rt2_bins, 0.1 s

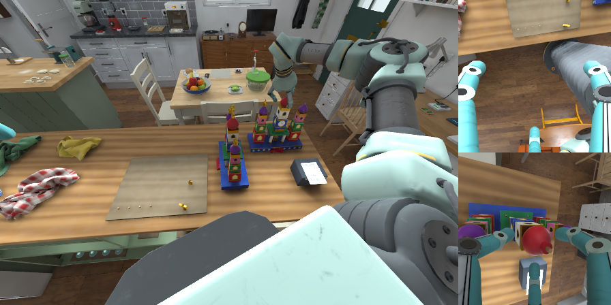R 561 -545 295, 10 -42 -90, -71 -66 23, 66, tips 0 -41 147, 36 21 147, -36 21 147. L 371 258 532, 0 0 -100, 0 -100 0, 142, tips 0 82 147, 71 -41 147, -71 -41 147. Base. Head -26 49. Camera 96 -35 671, 58 -28 -76, -44 -90 0

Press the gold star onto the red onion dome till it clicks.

0 125 139 141 128 128 130 136 128 128 128 128 128 128 128 128 128 128 128 128 128 128 128 0 128 128 128 128 128 128 128 128 128 128 128 128 128 128
